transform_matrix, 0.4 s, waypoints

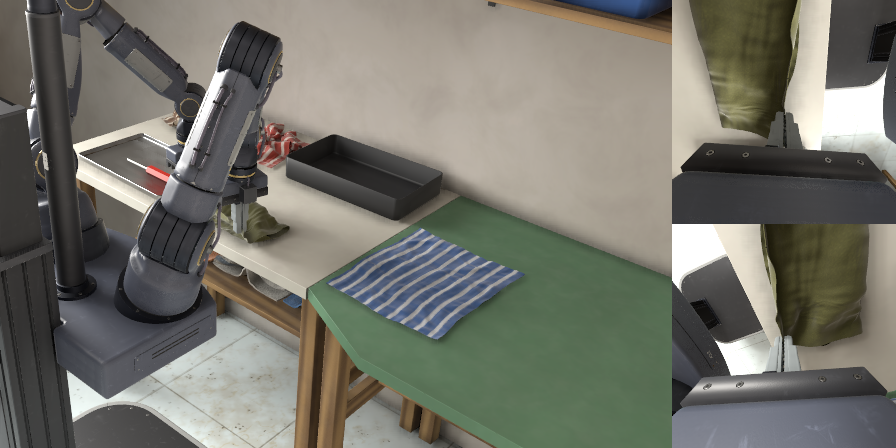R 341 -79 44, 0 0 -100, 96 -26 0, 2. L 378 110 44, 0 0 -100, -99 17 0, 2. Base. Camera -753 -1172 919, 70 53 -49, 63 -77 7
right matrix: 0.265 0.964 0.002 0.341 0.964 -0.265 0.001 -0.079 0.001 0.001 -1.000 0.044; gripper: 0.002
left matrix: -0.169 -0.986 0.005 0.378 -0.986 0.169 -0.001 0.110 0.000 -0.005 -1.000 0.044; gripper: 0.002
base: 0.000 0.000 0.000

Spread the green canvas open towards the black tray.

right matrix: 0.290 0.957 0.029 0.375 0.957 -0.290 -0.008 -0.089 0.001 0.030 -1.000 0.074; gripper: 0.000
left matrix: -0.174 -0.984 0.036 0.412 -0.985 0.174 -0.012 0.099 0.006 -0.037 -0.999 0.074; gripper: 0.000
